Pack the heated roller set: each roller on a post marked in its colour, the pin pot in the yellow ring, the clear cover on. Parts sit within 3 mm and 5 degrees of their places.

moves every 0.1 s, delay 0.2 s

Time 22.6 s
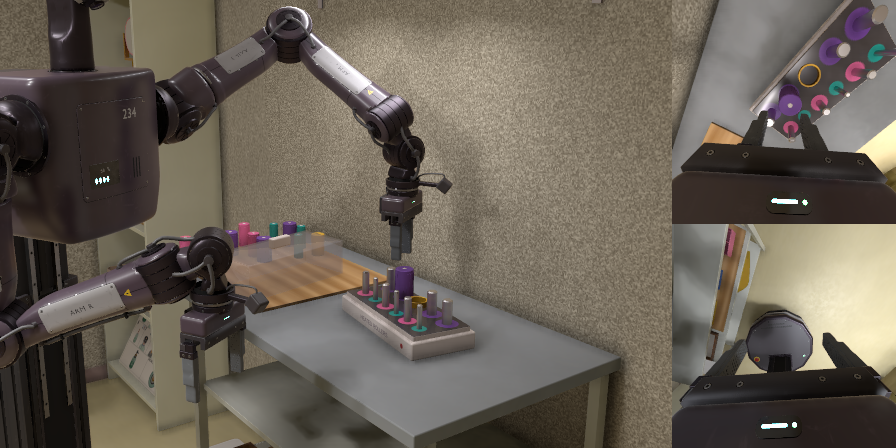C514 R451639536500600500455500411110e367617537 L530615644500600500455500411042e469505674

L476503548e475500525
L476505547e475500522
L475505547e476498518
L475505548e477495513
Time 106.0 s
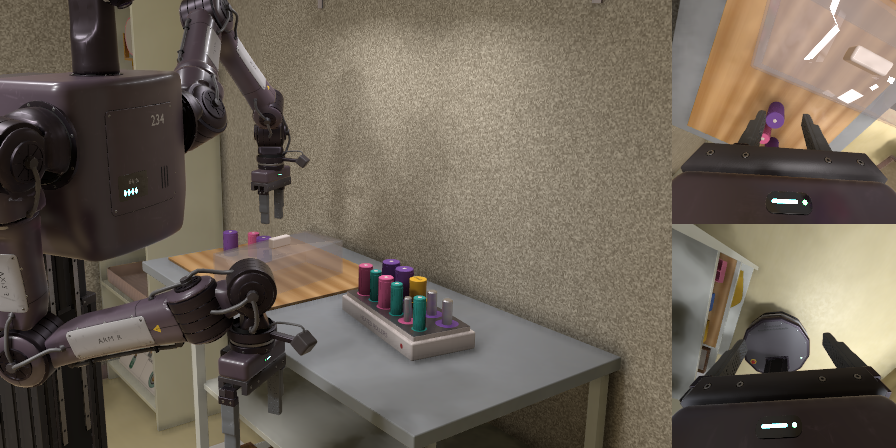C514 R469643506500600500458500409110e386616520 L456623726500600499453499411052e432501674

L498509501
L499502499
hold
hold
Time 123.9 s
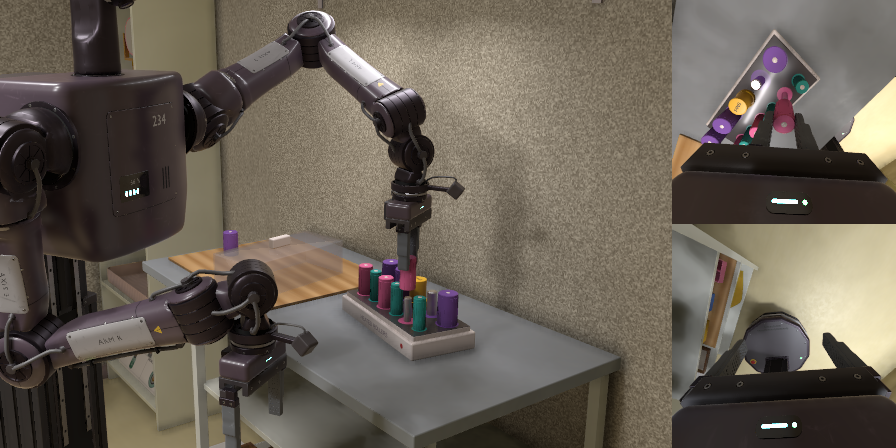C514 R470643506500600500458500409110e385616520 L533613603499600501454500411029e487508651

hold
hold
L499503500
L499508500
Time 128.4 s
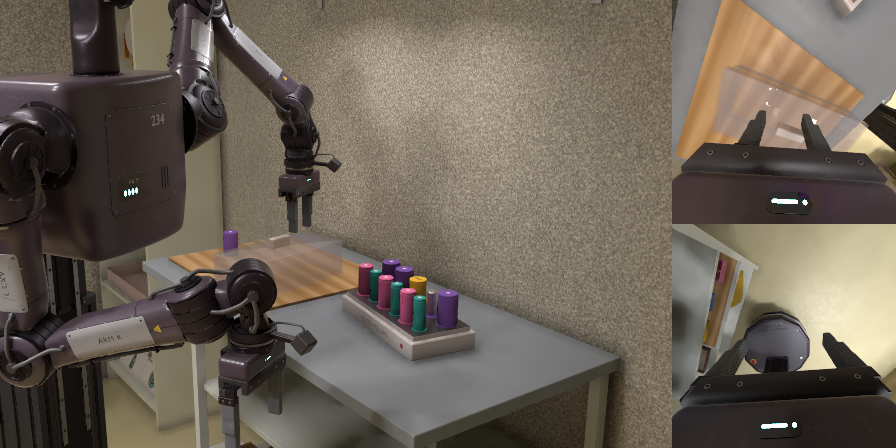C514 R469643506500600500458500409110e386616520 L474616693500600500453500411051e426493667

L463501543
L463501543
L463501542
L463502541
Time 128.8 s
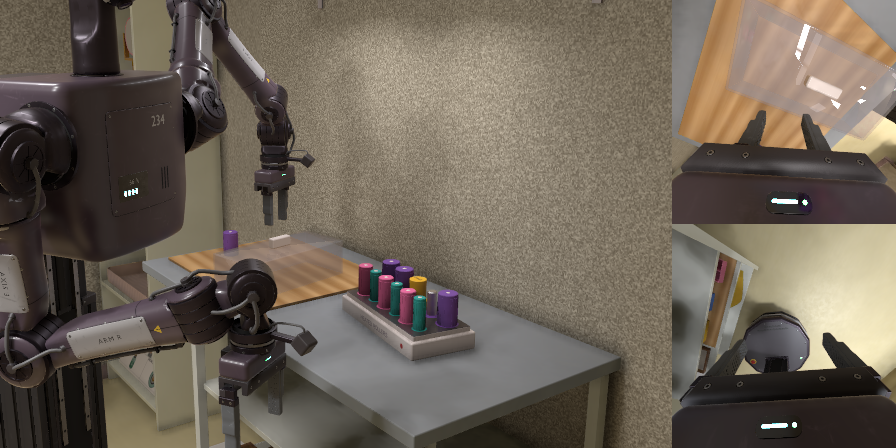C514 R469643506500600500458500409110e386616520 L459617713500600500453500412051e425493667

L462502541
L462503541
L462506540
L466514535
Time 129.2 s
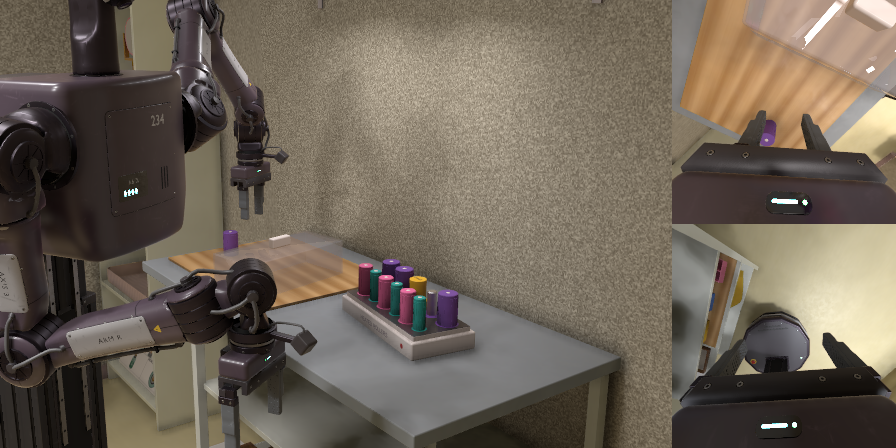C514 R469643506500600500458500409110e386616520 L442619731500600500453500412051e424499671

L472521529
L483521517
L492516506
L498508500
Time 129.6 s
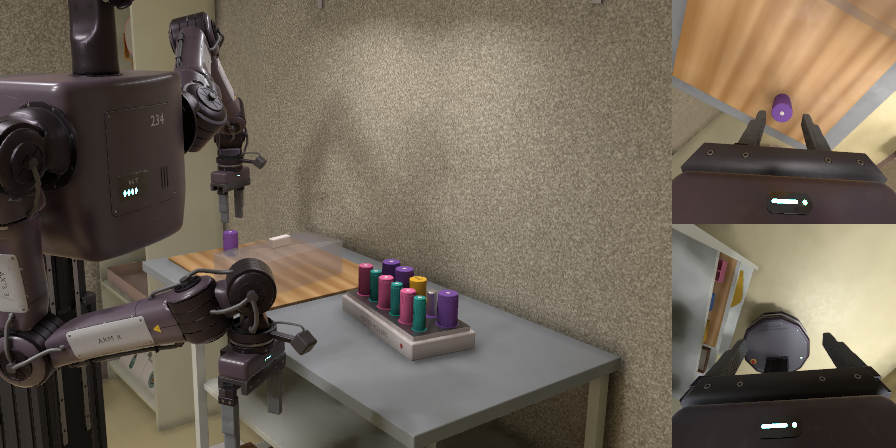C514 R469643507500600500458500409110e386616520 L430627744500600499453499412051e423510678

hold
hold
hold
L499509499
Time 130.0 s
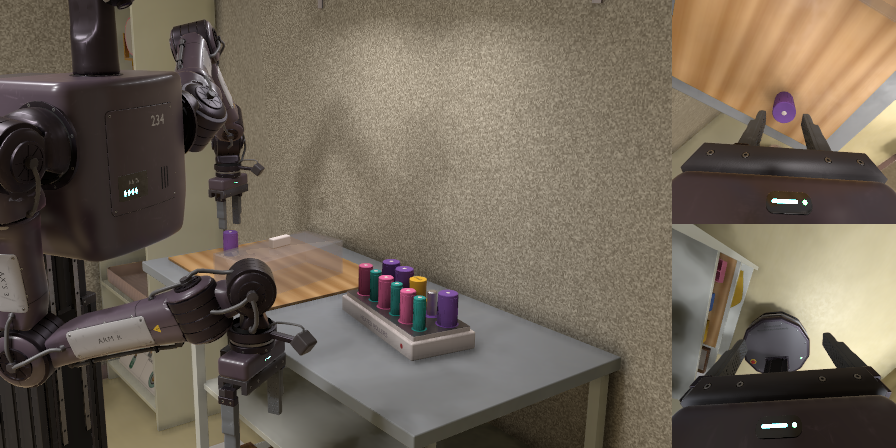C514 R469643506500600500458500409110e386616520 L430629744500600500453500412051e423512679

L499518499500500500489
L500520499
L499516499
L499508499
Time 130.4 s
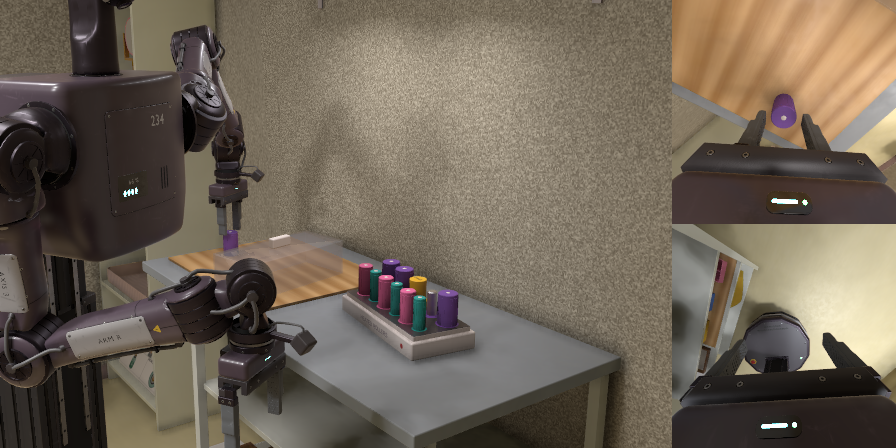C514 R469643507500600500458500409110e386616520 L430635744500600500453500412051e424516680

L499502499
hold
L499499499500500500488
hold
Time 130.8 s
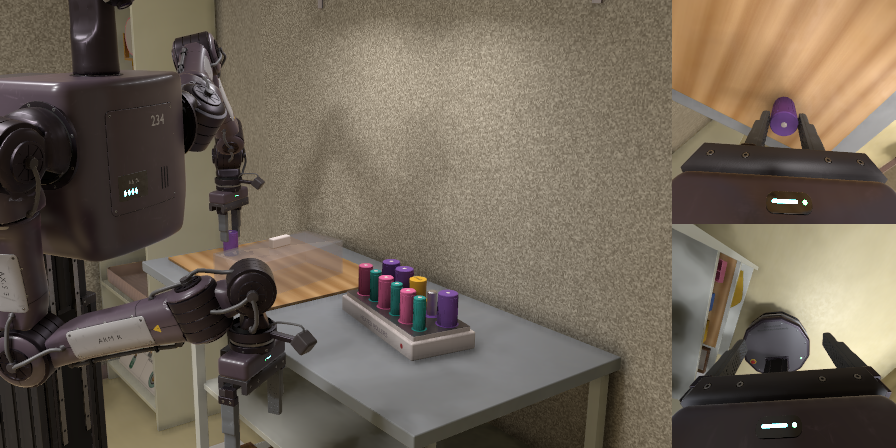C514 R469643506500600500458500409110e386616520 L430638744500600500453500412040e424518681

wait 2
L499498499
L499492499
L499483499
L500469498
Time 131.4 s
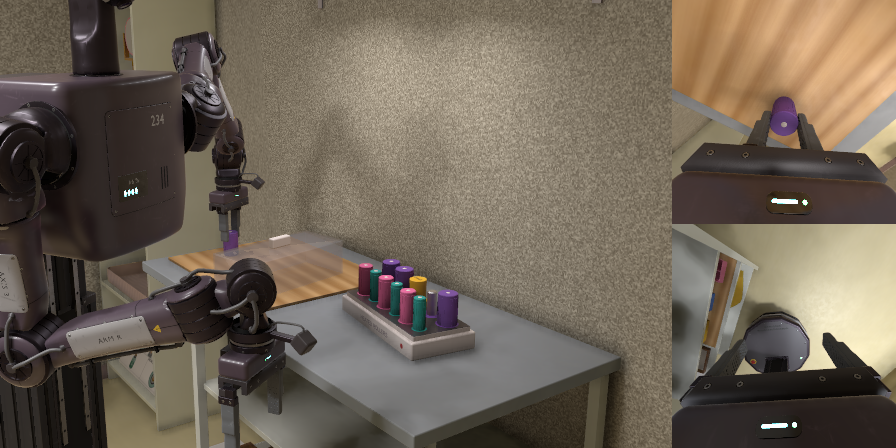C514 R469643507500600500458500409110e386616520 L430637744500600500453500412037e424517681

L503458496
L513459487
L525467477
L534479469
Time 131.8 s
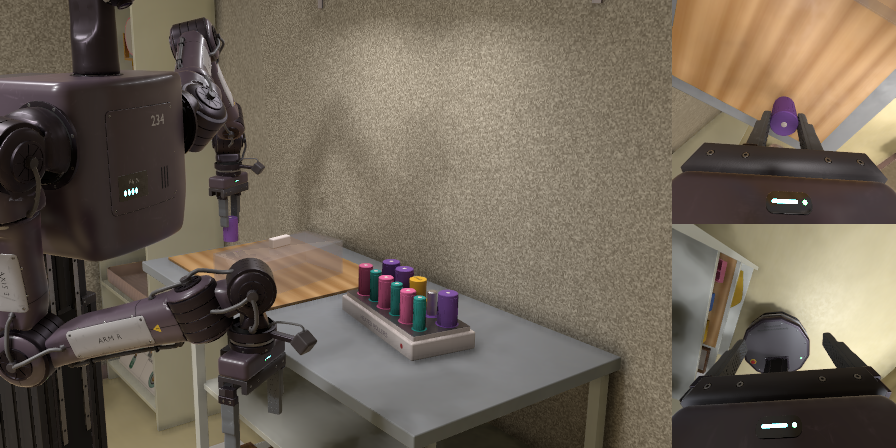C514 R469643507500600500458500409110e386616520 L431623743500600500454500411037e423505675

L537489465
L538495464
L538496463
L537496463
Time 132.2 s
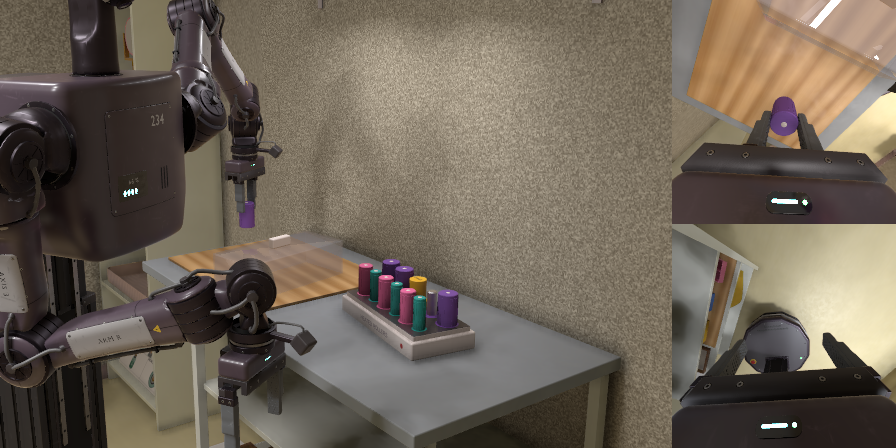C514 R469643506500600500458500409110e386616520 L446615729499600500453500411037e425496669

L537496462
L537497462
L536497461
L536497461
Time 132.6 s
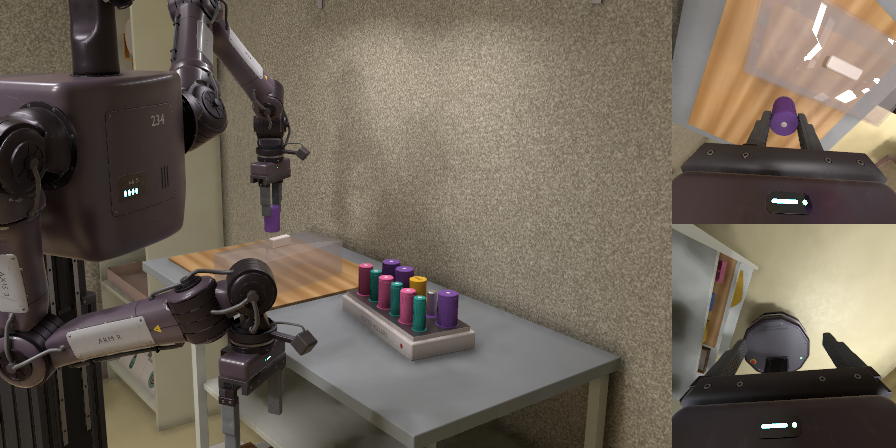C514 R469643506500600500458500409110e386616520 L464614713500600500454500411037e427492666

L536496461
L535496460
L534497460
L534497459
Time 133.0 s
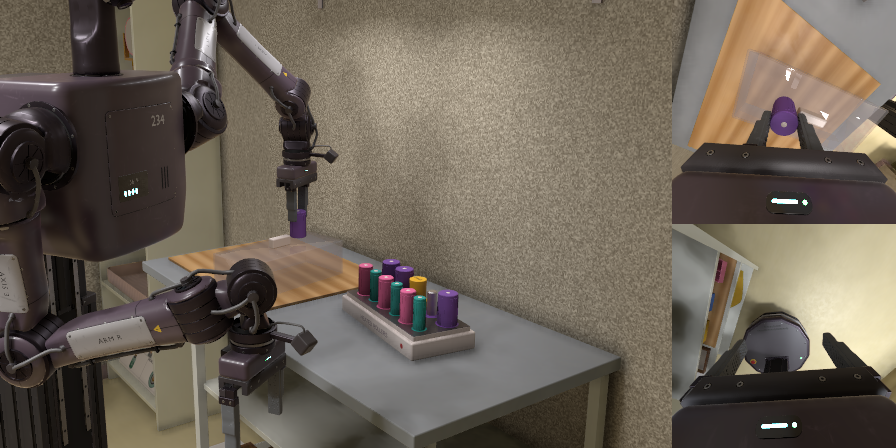C514 R469643506500600500458500409110e386616520 L480613696499600500454500411037e431491666

L534496460
L533496459
L533497459
L533497459
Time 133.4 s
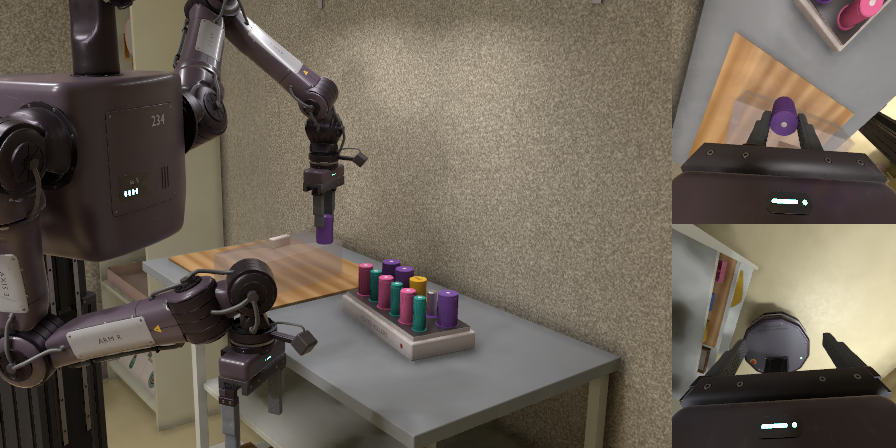C514 R469643506500600500458500409110e386616520 L496611678499600500454500411037e438494668

L532496458
L532496457
L532496457
L531496457
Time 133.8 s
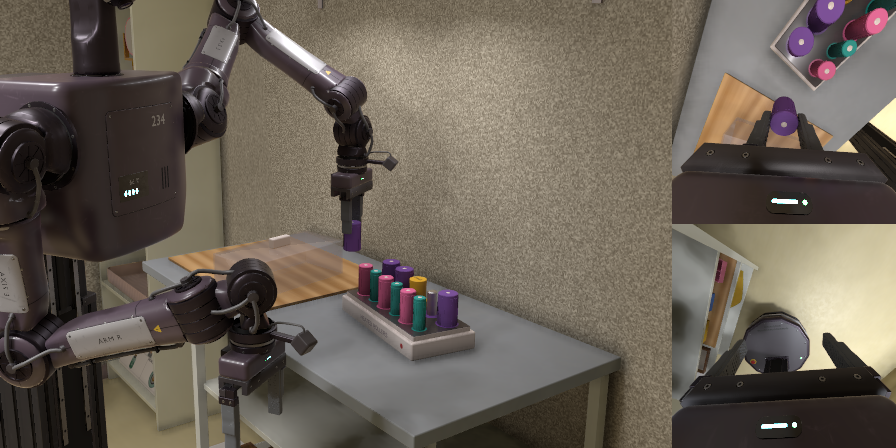C514 R469643506500600500458500409110e386616520 L511610660499600500454500411037e450500670

L531496457e538518495
L531496456e540514489
L530496456e539507481
L530496455e538499472
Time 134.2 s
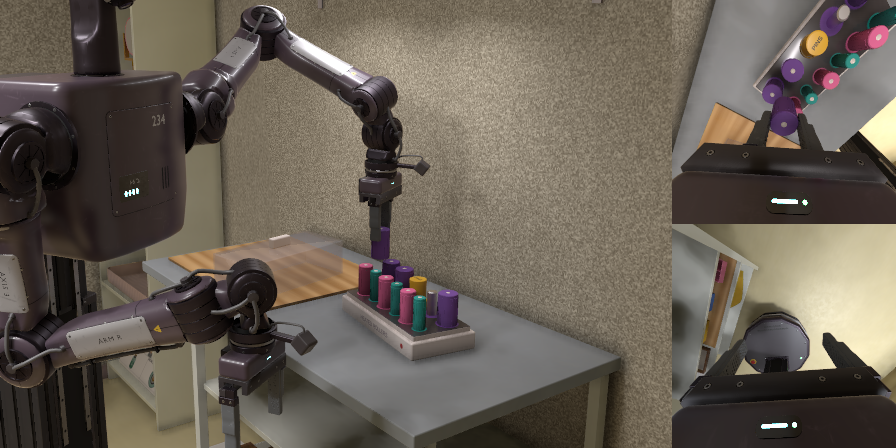C514 R469643506500600500458500409110e385616520 L525609641499600500454500411037e466507668

L529497455
L527500456
L524504460
L516508472
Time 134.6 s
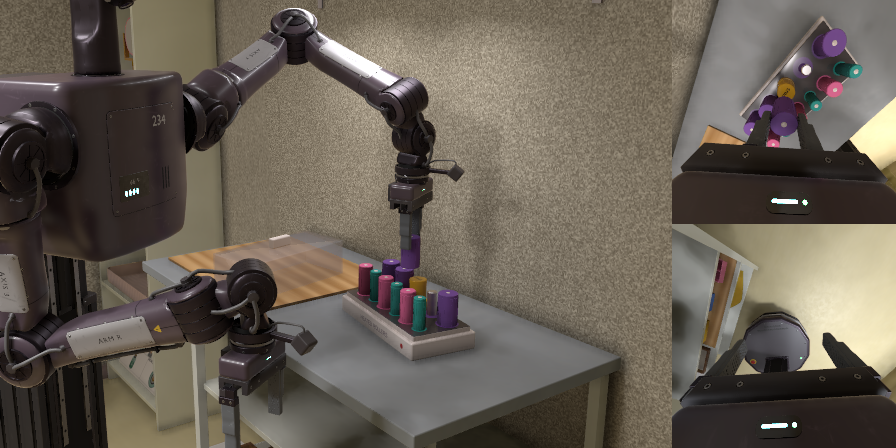C514 R469643506500600500458500409110e385616520 L539609622499600500454500411037e482506655

L507509485
L501505495
L499500499
hold
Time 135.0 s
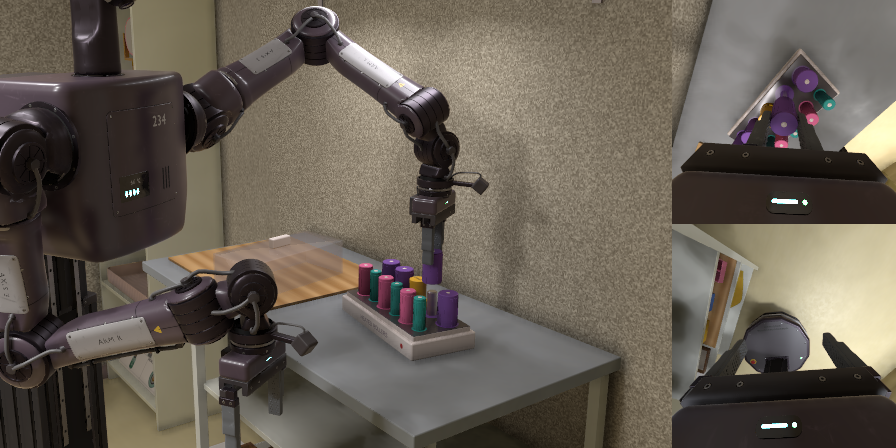C514 R469643506500600500458500409110e385616520 L545612612499600500454500411037e488507647

hold
hold
L499499500
L499501501
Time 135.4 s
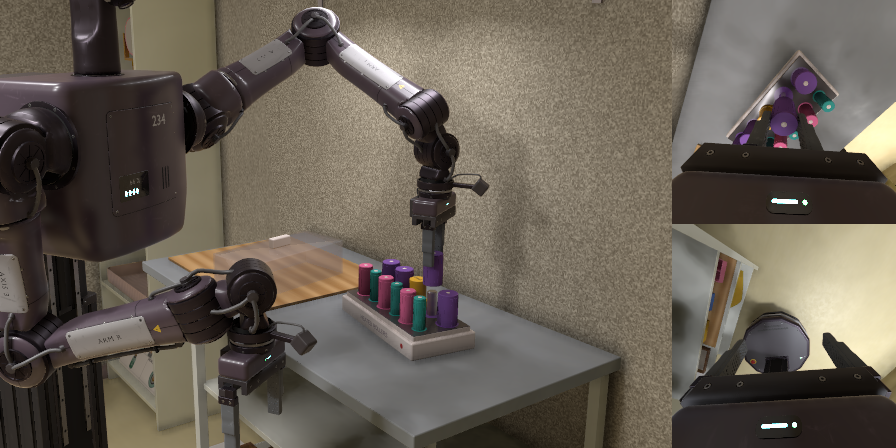C514 R469643506500600500458500409110e385616520 L545612612500600500454500411037e488507647

L498506501
L498510500
L499511499
L499513499
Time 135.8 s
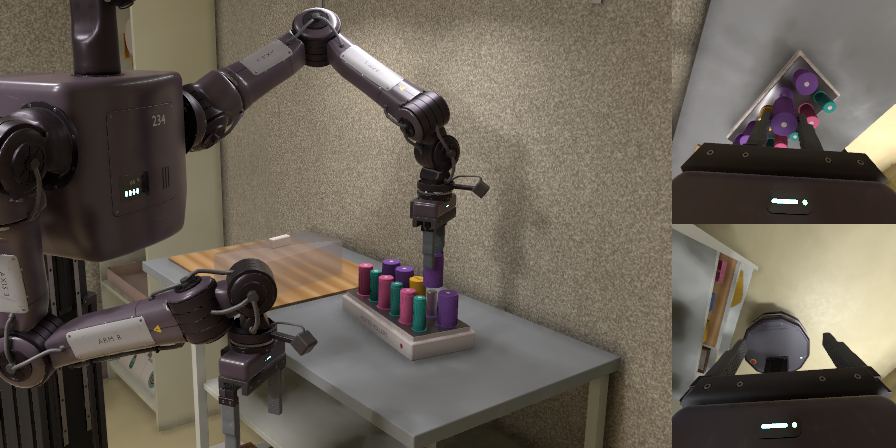C514 R469643506500600500458500409110e385616520 L545615612500600500454500411037e489508647

L498517500
L498520500
L499519499
L499515499
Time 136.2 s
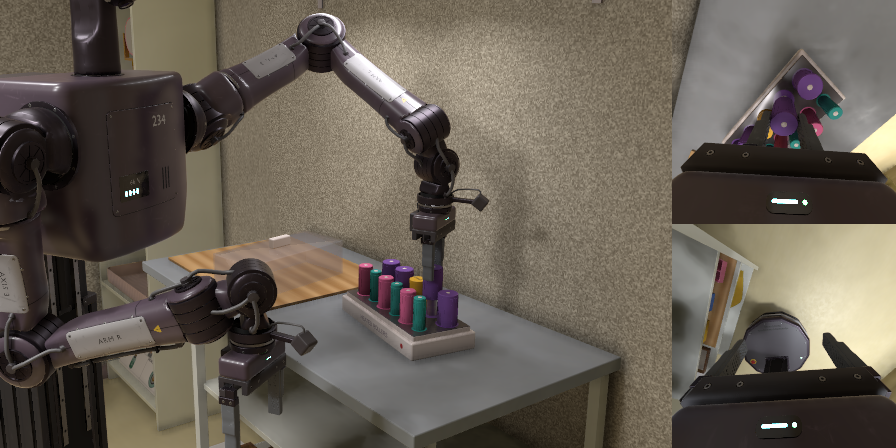C514 R469643506500600500458500409110e385616520 L545622612500600500454500411037e491512646

L499509500
L499505500
hold
hold
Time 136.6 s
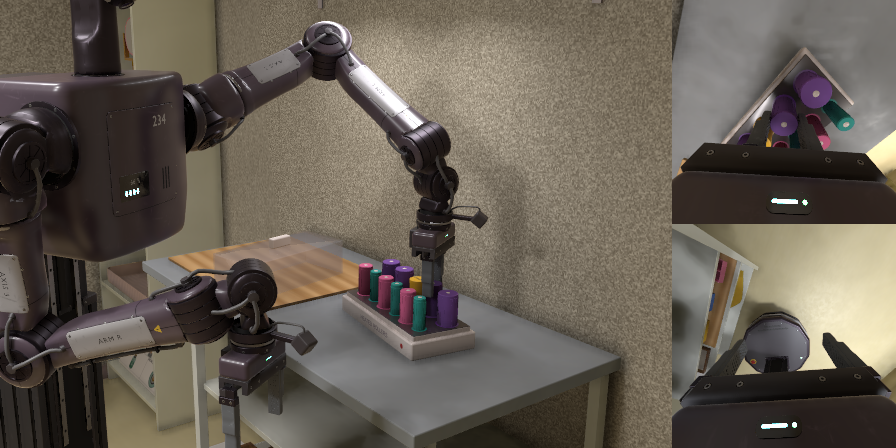C514 R469643506500600500458500409110e385616520 L545628612500600500454500411037e493514645

hold
L498500499500500500510
L498500499500500500509
hold
hold
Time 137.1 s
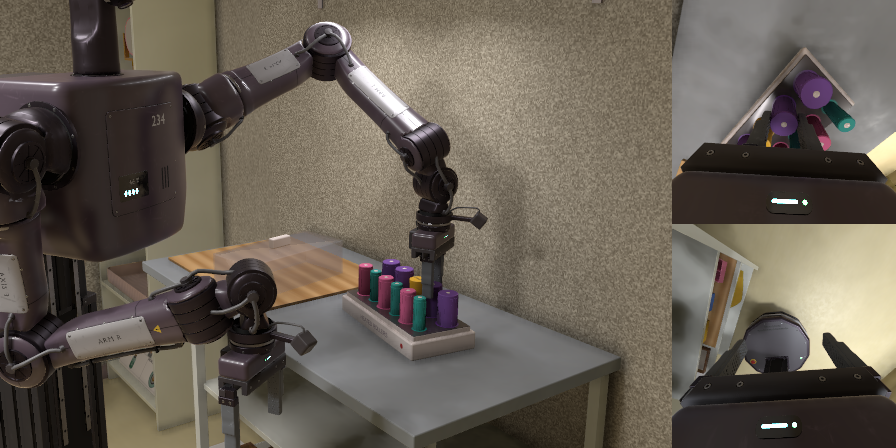C514 R469643506500600500458500409110e385616520 L545628612500600500454500411037e493514645

L499500500
hold
L498495500
L498490500
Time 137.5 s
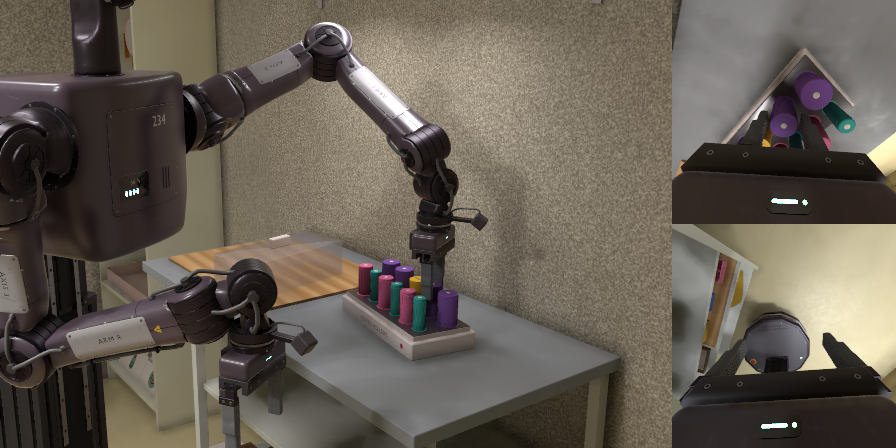C514 R469643506500600500458500409110e385616520 L545629612500600500454500411046e493514645

L498481500
L499472500
L499470500
L498477499
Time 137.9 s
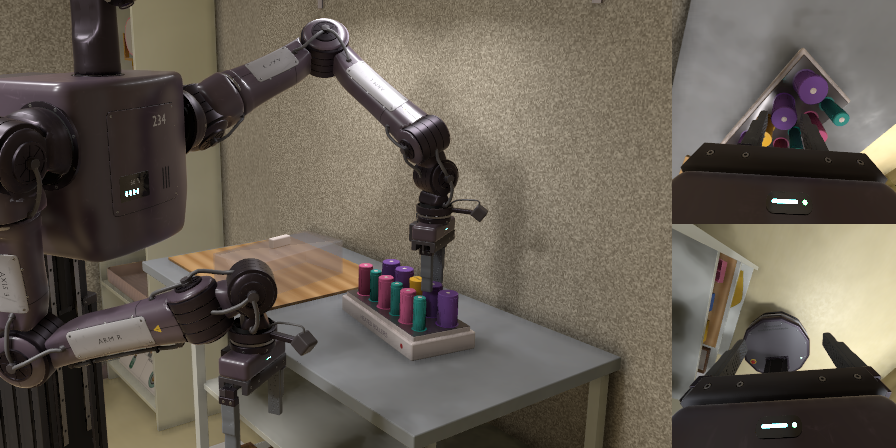C514 R469643506500600500458500409110e385616520 L545621612500600500454500411046e491511647

L498487499
hold
hold
L499499500
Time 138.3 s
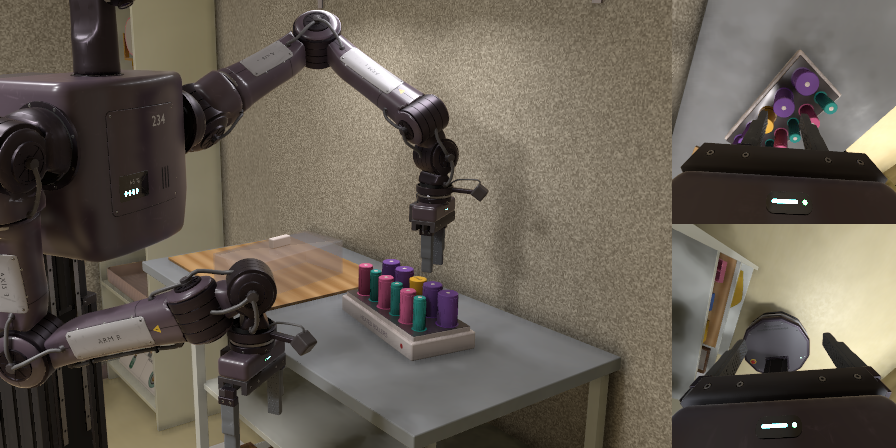C514 R469643506500600500458500409110e385616520 L545615612500600500454500411046e489508648

hold
hold
hold
L499498499
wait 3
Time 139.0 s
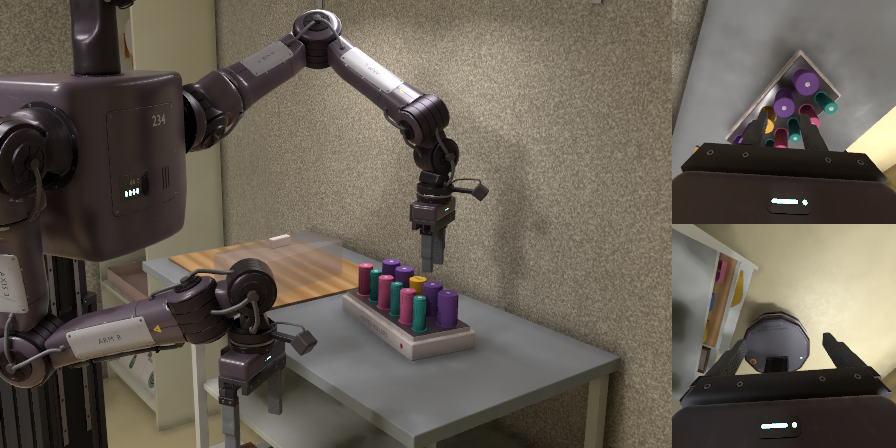C514 R469643506500600500458500409110e385616520 L545615612500600500454500411046e489508648

B498497504
B494490515
B491484525
B491485524
B495492512
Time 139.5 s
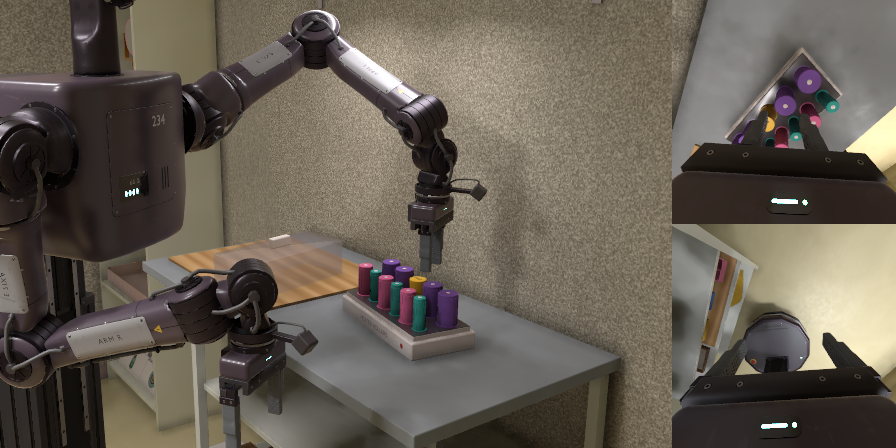C514 R469643507499600500461500408110e384616517 L542615615499600500456500410046e482508649

hold
hold
hold
hold
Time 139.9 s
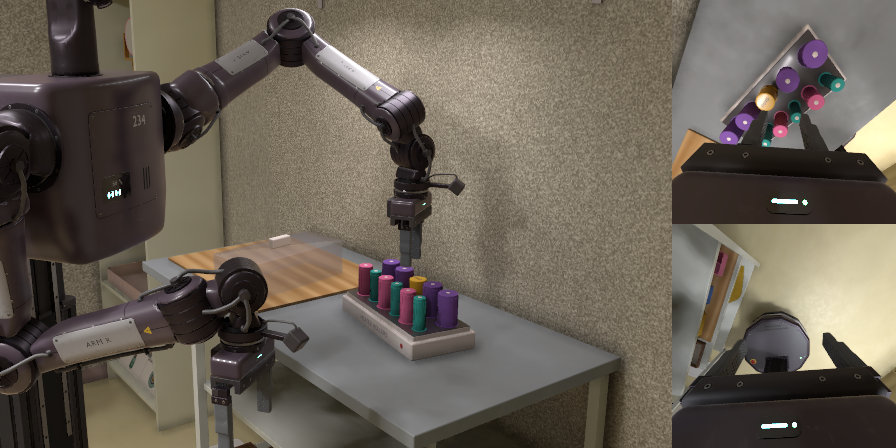C514 R467643507500600500464500407110e383616515 L536614617500600500459500409046e478508649

hold
L496497498
hold
hold
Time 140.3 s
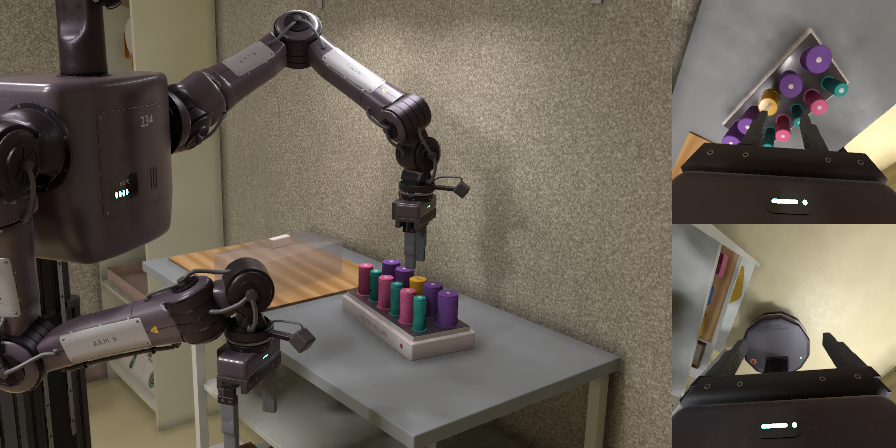C514 R467643507500600500464500407110e383616516 L537614618500600500459500409046e478508650

hold
L493499505500496500487
L486499512500491500500
L477498523500487499500
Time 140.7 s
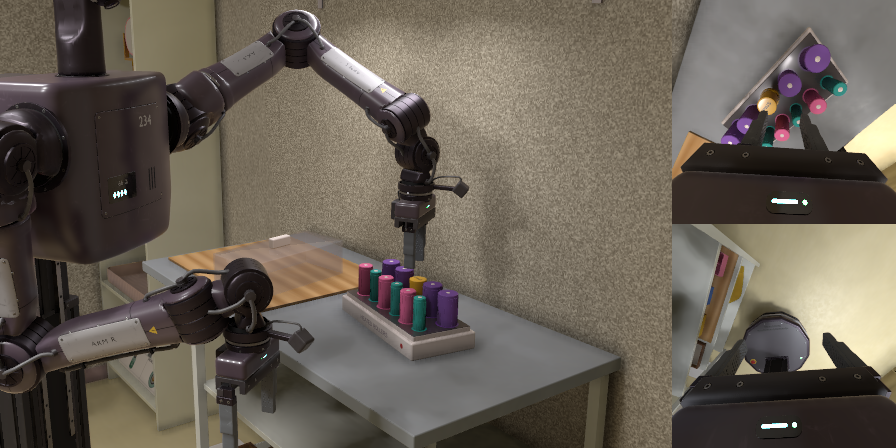C514 R468643507500600500464500407110e383616515 L537615618500600500460500408046e477508651

L469499532500484499500
L467500534500485500500
L468500531501486501500e470515530
L470500529501487501500e470509523
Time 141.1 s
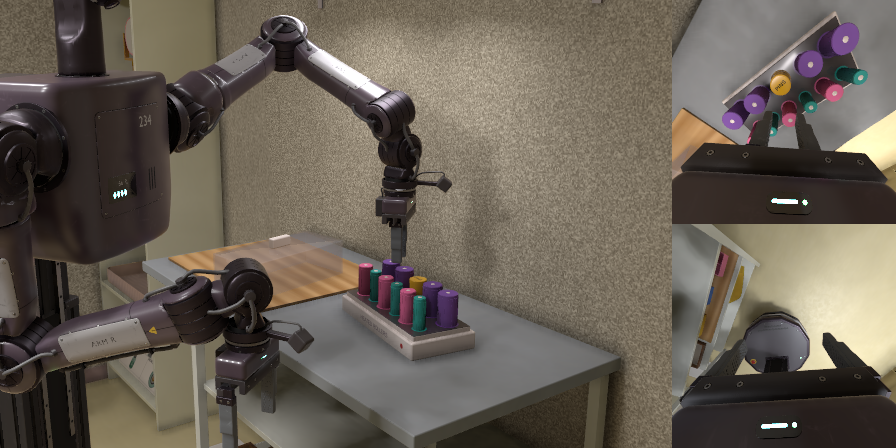C514 R467643507500600500464500407110e383616516 L526615629501600499480499402033e465514666

L472500528501488500500e470502517
L472499527501488500500e470493512
L469499530500487500500e469482505
L464500535500484501500
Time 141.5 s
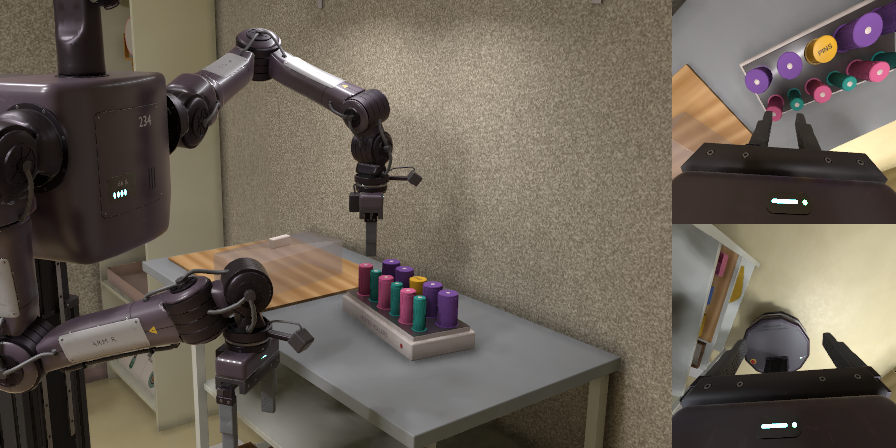C514 R468643507500600500464500407110e383616516 L514615641500600500499500400033e452515674

L461500539500483501500
L461500540500483500500
L460500539500483500500
L460500539501483500500
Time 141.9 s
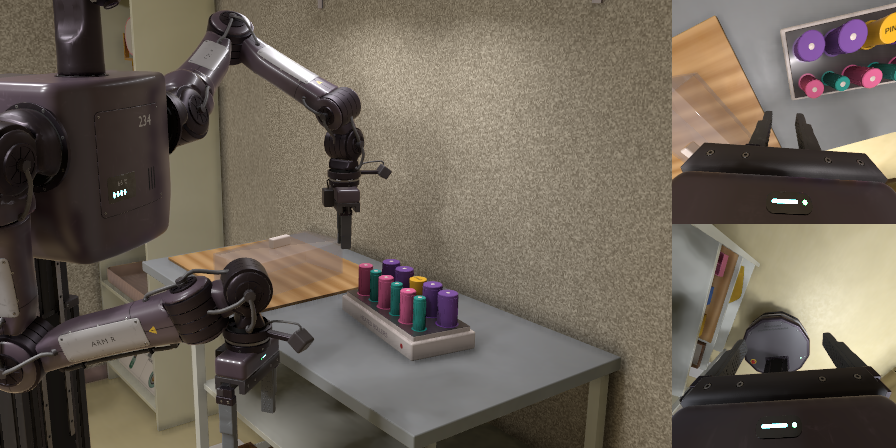C514 R467643507500600500464500407110e383616516 L499616657500600499522499403033e435504673

L461500539501483500500
L461500538500483500500
L462500538500483500500
L464500537500483500500e482493493
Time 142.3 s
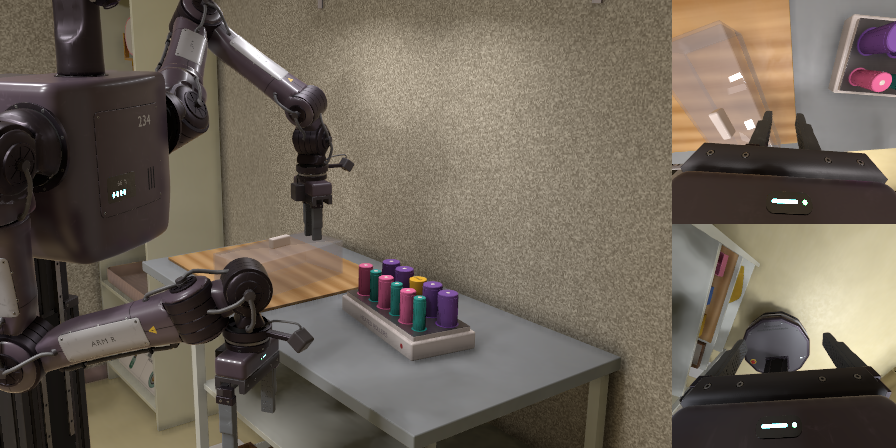C514 R467643507500600500464500407110e383616516 L482616674501600500547500412033e421498670

L470500530500484501500
L479500520500487501500
L488500510501492500500
hold
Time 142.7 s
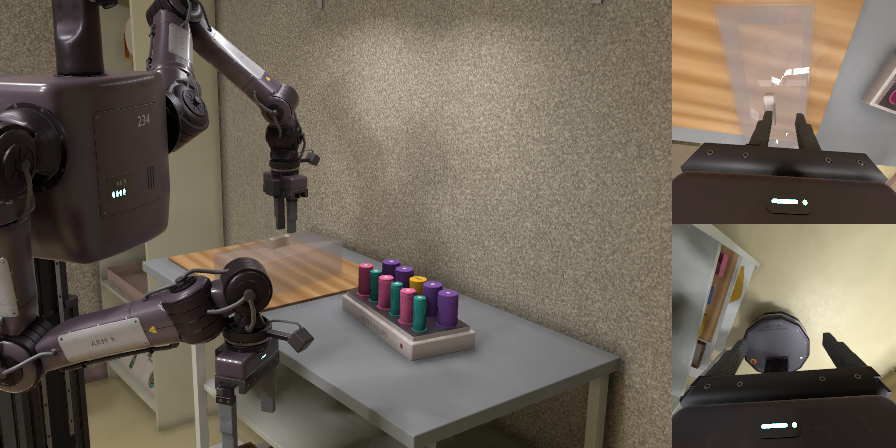C514 R467643507500600500464500407110e383616516 L468616688500600499567500426033e414496668

L498499500
hold
hold
L499508500
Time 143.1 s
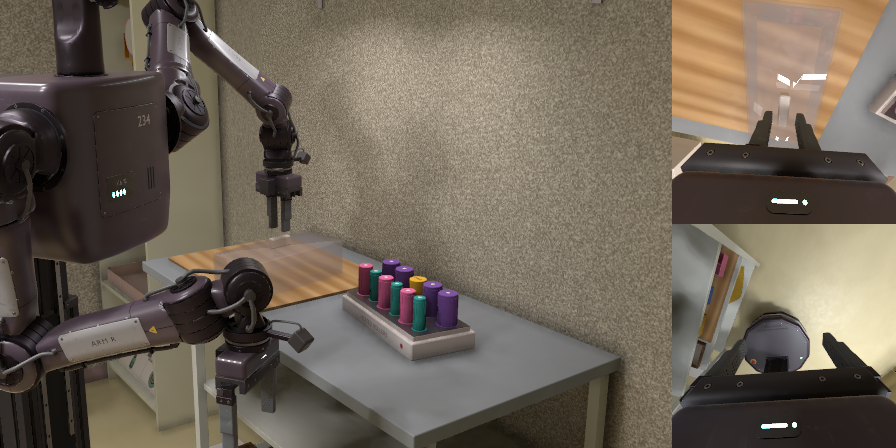C514 R468643507500600500464500407110e383616515 L466617690500600500571500429033e413496667

L498517500500499500488
L499520499
L500517499
L499510499
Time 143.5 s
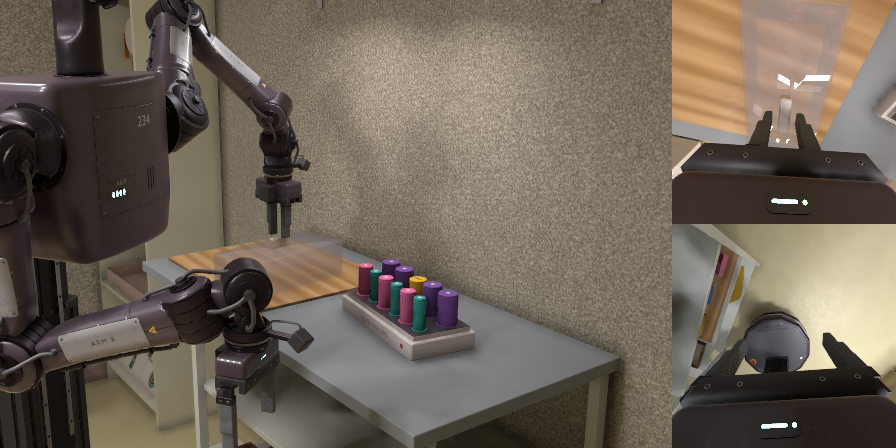C514 R467643507500600500464500407110e383616515 L466623690500600500571500430033e416499670

hold
hold
L498498500500500500488
hold
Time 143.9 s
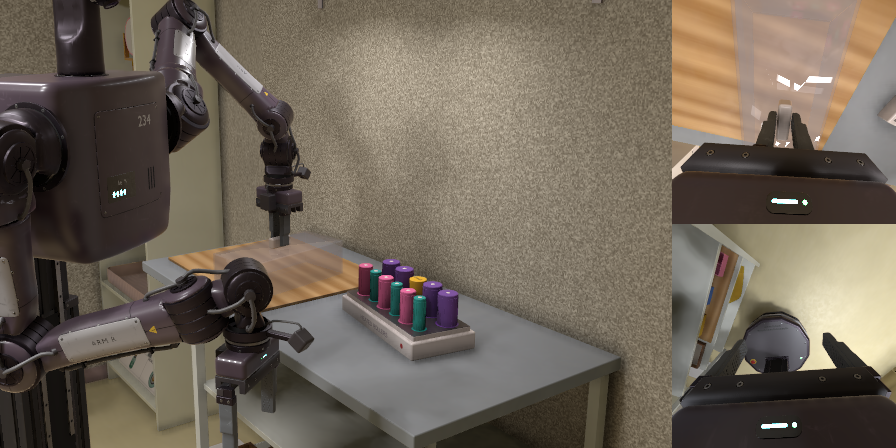C514 R467643507500600500464500407110e383616515 L466626690500600500571500430021e417501671

L499499500
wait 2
L499495499
L499490499
L499481500500504500500
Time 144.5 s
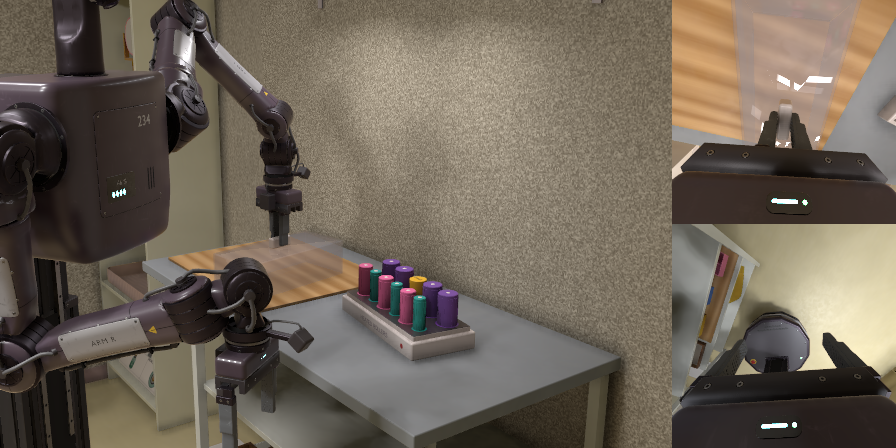C514 R467643507500600500464500407110e383616515 L466625690500600500571500430018e416501671

L498473499500509499500
L498465499500513499500
L499461498500516500500
L502462496500517500500e484495491
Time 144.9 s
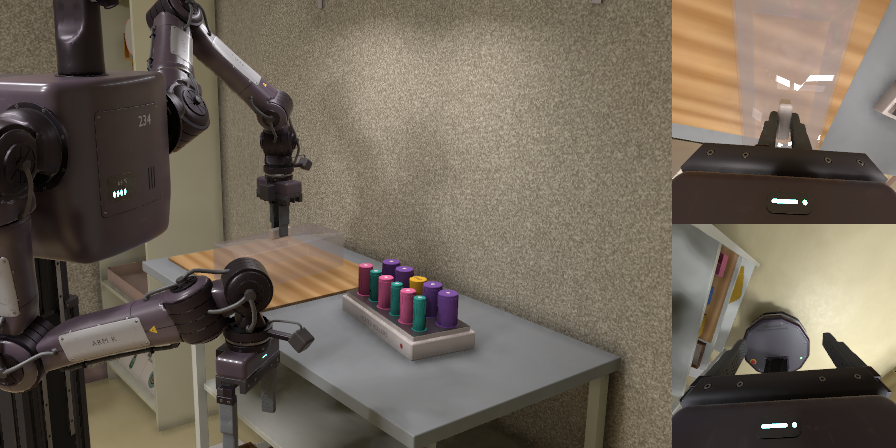C514 R468643507500600500464500407110e383616515 L466617690500600500564500423018e413494666

L507466492500517500500e475515505
L513473485500517500500e482521512
L519480479500518500500e496519514
L524488474500518500500e508516515
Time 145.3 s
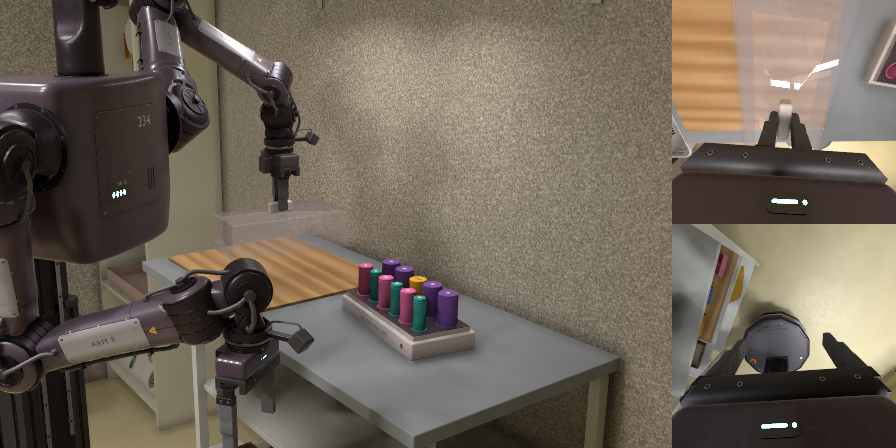C514 R467643507500600500464500407110e383616515 L468601688500600500542500409018e404497666

L527493471500518500500
L527497470500517500500
L526499471500517499500
L525499471500518499500
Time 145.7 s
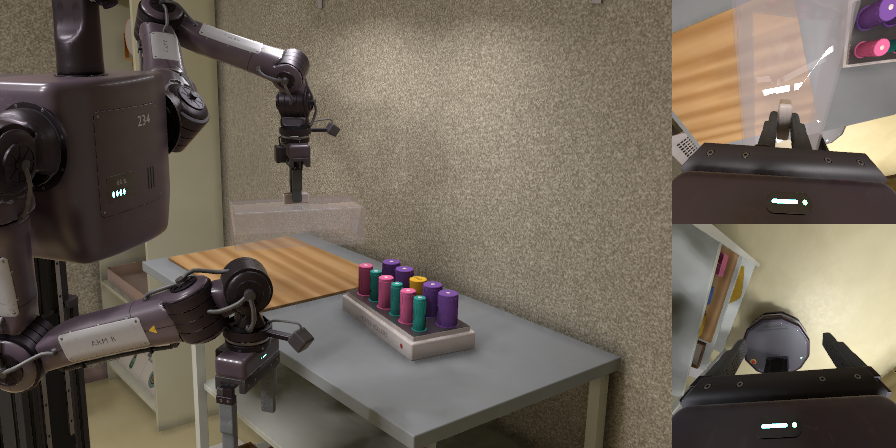C514 R468643507500600500464500407110e383616515 L480597677499600500516500401018e411501671

L525498471500518500500
L526498471500517500500e532501503
L527499471499517499500e532502501
L526499471499518499500
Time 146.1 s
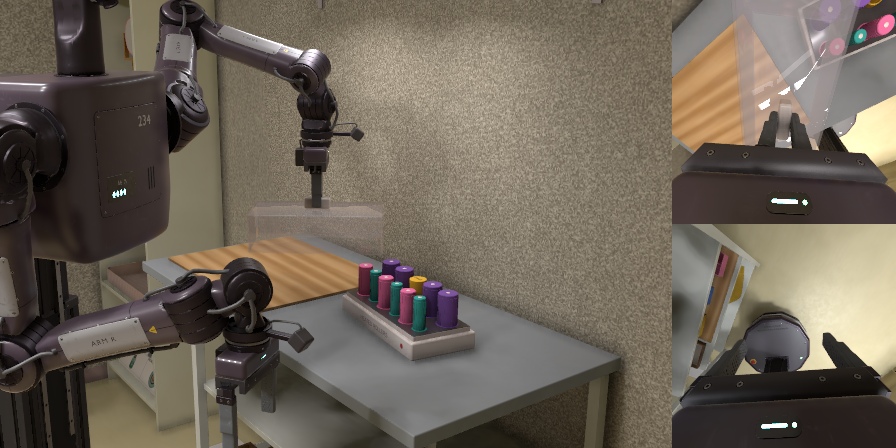C514 R467643507500600500464500407110e383616515 L491597664500600500489500401018e423502673

L526499471500518500500
L526498472500517500500e536500494
L526499471500517499500e534495489
L526498470500518499500e534499490
